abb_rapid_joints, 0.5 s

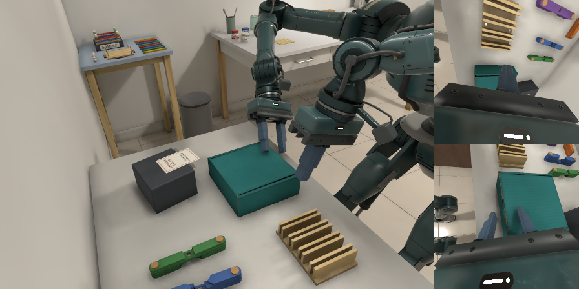R joints 103 48 -114 113 -75 29 -49, 469 -63 67, 24 68 -70, 92 7 38, 44. L joints 127 31 -123 101 104 -62 -25, 520 129 145, 33 -6 -94, 94 6 32, 0. Torso joints 277. Base. Camera 789 480 494, -25 -80 -55, -93 35 -7
T_ROB_R: MoveAbsJ [103.2,48.4,-114.0,112.6,-74.6,28.7,-49.2], vmax, fine, tool0;
T_ROB_R: g_MoveTo 44.2;
T_ROB_L: MoveAbsJ [127.1,31.3,-122.6,100.7,103.9,-62.2,-25.1], vmax, fine, tool0;
T_ROB_L: g_MoveTo 0.0;
Set_torso [277.4];
Set_base [0.0,0.0,0.0];

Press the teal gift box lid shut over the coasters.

T_ROB_R: MoveAbsJ [102.5,48.3,-115.8,113.3,-79.1,25.7,-47.4], vmax, fine, tool0;
T_ROB_R: g_MoveTo 47.0;
T_ROB_L: MoveAbsJ [126.8,30.9,-122.3,99.6,104.5,-63.2,-27.1], vmax, fine, tool0;
